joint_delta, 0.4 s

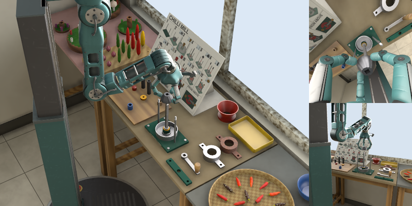R joints 2 -10 129 30 -91 139, 351 46 212, 0 1 -100, -68 -73 -1, 43, tips 0 -18 136, 31 18 142, -30 18 143. Torso joints 791. Base. Camera 38 -1448 1590, 12 72 -68, 99 -17 0

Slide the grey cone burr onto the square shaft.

R503501487497510492485t500500500i475486486m525486487 B500500500
